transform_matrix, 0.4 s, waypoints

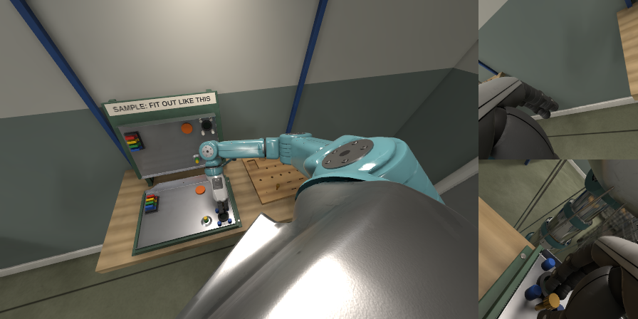R 337 -257 56, 2 3 -100, -79 61 0, 23, tips 15 28 124, 24 66 125, 6 66 125. L 362 302 255, 0 0 -100, -100 0 0, 96, tips 15 12 123, 21 -106 124, 4 -106 125. Base. Head -50 46. Camera 84 -62 633, 45 -53 -72, -76 -65 0
right matrix: -0.608 -0.794 0.016 0.337 -0.793 0.608 0.027 -0.257 -0.031 0.004 -1.000 0.056; gripper: 0.023; thumb: 0.015 0.028 0.124; index: 0.024 0.066 0.125; middle: 0.006 0.066 0.125
left matrix: -0.001 -1.000 -0.002 0.362 -1.000 0.001 -0.001 0.302 0.001 0.002 -1.000 0.255; gripper: 0.096; thumb: 0.015 0.012 0.123; index: 0.021 -0.106 0.124; middle: 0.004 -0.106 0.125
base: 0.000 0.000 0.000
head: -0.869 0.804

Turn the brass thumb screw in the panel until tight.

right matrix: -0.609 -0.793 0.017 0.338 -0.792 0.610 0.026 -0.257 -0.030 0.002 -1.000 0.056; gripper: 0.010; thumb: 0.015 0.034 0.124; index: 0.024 0.057 0.126; middle: 0.006 0.058 0.125
left matrix: -0.001 -1.000 -0.003 0.362 -1.000 0.001 -0.001 0.302 0.001 0.003 -1.000 0.255
